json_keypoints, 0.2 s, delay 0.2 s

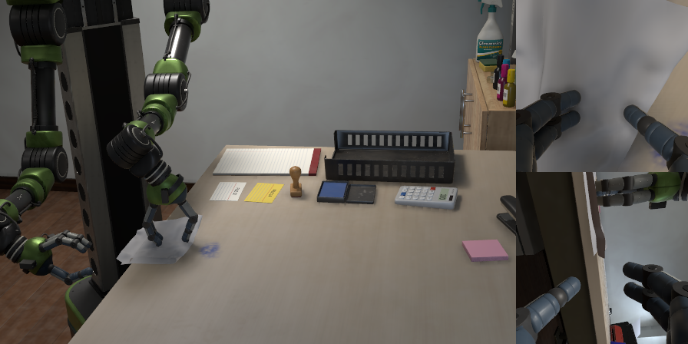R 601 -343 8, 70 71 0, 0 0 100, 43, tips 0 -31 145, 12 29 147, -12 30 147. L 640 -146 17, 0 0 -100, 51 86 0, 44, tips 0 31 145, 12 -30 147, -12 -30 147. Camera 1964 -700 714, -80 48 -36, 53 84 -6
{"right": {"points": [516.5, -428.1, 7.6, 600.7, -342.5, -23.6, 600.7, -342.8, 39.8], "thumb": [0.0, -30.9, 145.4], "index": [11.5, 29.5, 146.9], "middle": [-11.5, 29.7, 147.1]}, "left": {"points": [639.5, -145.4, 137.0, 656.2, -118.6, 16.9, 623.6, -173.2, 17.0], "thumb": [0.0, 31.1, 145.4], "index": [11.5, -29.6, 146.6], "middle": [-11.5, -29.5, 146.6]}}

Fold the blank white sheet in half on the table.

{"right": {"points": [516.7, -428.2, 7.5, 600.9, -342.5, -23.8, 600.9, -342.8, 39.6], "thumb": [0.0, -31.0, 145.3], "index": [11.5, 29.6, 146.9], "middle": [-11.5, 29.8, 147.0]}, "left": {"points": [637.3, -148.9, 133.0, 653.5, -120.5, 13.1, 622.3, -176.9, 12.8], "thumb": [0.0, 29.9, 145.3], "index": [11.5, -31.2, 147.0], "middle": [-11.5, -32.2, 147.3]}}
